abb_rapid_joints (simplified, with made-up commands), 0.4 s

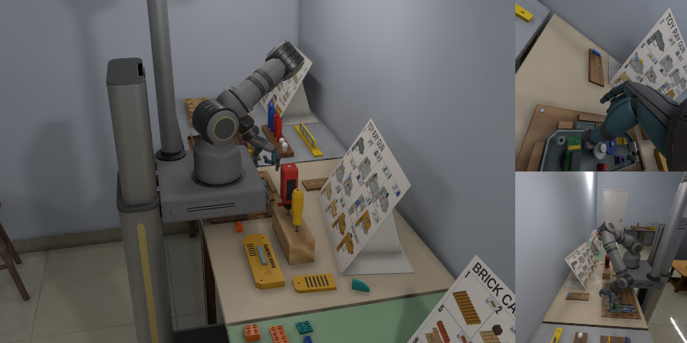R joints -17 58 55 126 91 -80 -14, 255 250 66, -1 0 -100, 84 -53 -1, 40, tips 13 3 104, 13 76 105, 5 37 63. Torso joints 583. Base. Camera -110 -1344 901, 18 87 -46, 98 -21 -1
MoveAbsJ [-17.3,57.6,55.3,125.8,90.6,-80.5,-14.4], v10, fine, tool0;
g_MoveTo 40.4;
Set_thumb [12.7,3.1,104.2];
Set_index [12.8,75.7,105.3];
Set_middle [5.0,36.7,62.7];
Set_torso [583.1];
Set_base [0.0,0.0,0.0];

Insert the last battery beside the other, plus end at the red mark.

MoveAbsJ [-9.7,61.2,50.6,106.6,98.0,-82.0,-20.5], v300, fine, tool0;
g_MoveTo 40.3;
Set_thumb [12.7,4.0,104.2];
Set_index [12.9,75.9,105.3];
Set_middle [5.0,36.7,63.0];
Set_base [0.1,0.0,0.0];
